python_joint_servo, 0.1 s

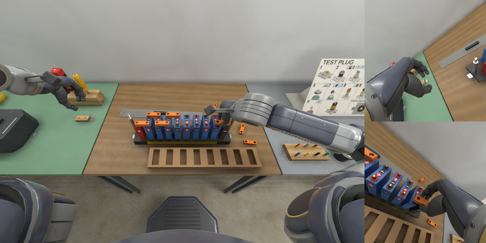R joints 55 79 -90 125 45 -85 72, 434 -167 170, 1 -1 -100, 100 -5 1, 13, tips 15 32 124, 24 60 125, 7 61 125, -10 43 56, -22 42 51. L joints 90 95 -77 107 86 -66 20, 450 382 262, 0 0 -100, -100 0 0, 29, tips 14 -25 124, 24 -69 125, 6 -69 125, -10 -40 66, -21 -39 60. Torso joints 577. Base. Head 0 54. Camera 106 1 628, 58 0 -81, 0 -100 0
right.servo_j([0.957, 1.378, -1.566, 2.188, 0.792, -1.487, 1.256])
right.gripper.move(0.013)
right.move_thumb(0.015, 0.032, 0.124)
right.move_index(0.024, 0.060, 0.125)
right.move_middle(0.007, 0.061, 0.125)
right.move_ring(-0.010, 0.043, 0.056)
right.move_little(-0.022, 0.042, 0.051)
left.servo_j([1.570, 1.656, -1.348, 1.871, 1.509, -1.146, 0.352])
left.gripper.move(0.029)
left.move_thumb(0.014, -0.025, 0.124)
left.move_index(0.024, -0.069, 0.125)
left.move_middle(0.006, -0.069, 0.125)
left.move_ring(-0.010, -0.040, 0.066)
left.move_little(-0.021, -0.039, 0.060)
torso.move(0.577)
base.move(0.000, 0.000, 0.000)
head.move(-0.001, 0.949)

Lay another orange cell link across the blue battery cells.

right.servo_j([0.959, 1.363, -1.589, 2.186, 0.765, -1.477, 1.260])
right.gripper.move(0.000)
right.move_thumb(0.017, 0.048, 0.120)
right.move_index(0.023, 0.052, 0.123)
right.move_middle(0.006, 0.054, 0.122)
right.move_ring(-0.011, 0.042, 0.056)
right.move_little(-0.021, 0.041, 0.052)
left.move_thumb(0.015, -0.024, 0.124)
